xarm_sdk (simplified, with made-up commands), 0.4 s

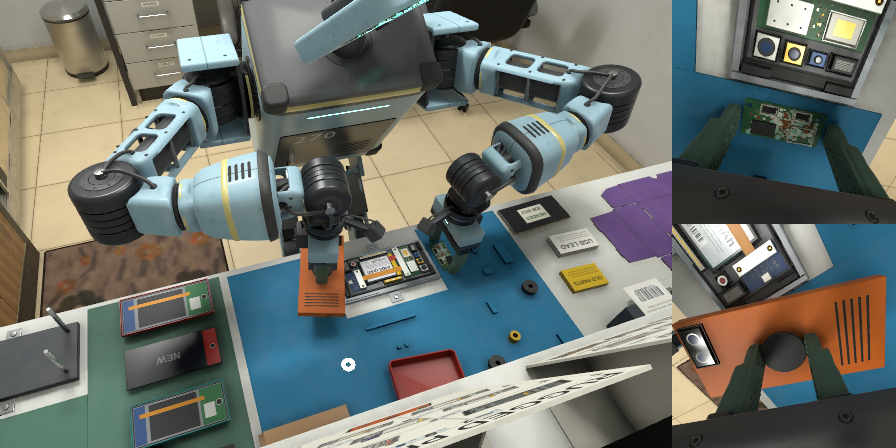R 428 -127 73, -1 -1 -100, 96 -29 -1, 36. L 420 139 12, 0 -1 -100, -100 -3 0, 75. Base. Camera 882 -269 770, -60 22 -77, 30 95 4
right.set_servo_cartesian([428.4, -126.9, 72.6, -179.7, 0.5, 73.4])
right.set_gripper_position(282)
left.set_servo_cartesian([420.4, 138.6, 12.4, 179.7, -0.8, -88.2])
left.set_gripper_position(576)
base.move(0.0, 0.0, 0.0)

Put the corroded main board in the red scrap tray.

right.set_servo_cartesian([427.6, -95.9, 75.9, -179.7, 0.4, 56.9])
right.set_gripper_position(0)
left.set_servo_cartesian([420.5, 138.9, 11.7, 179.5, -0.7, -88.2])
left.set_gripper_position(456)
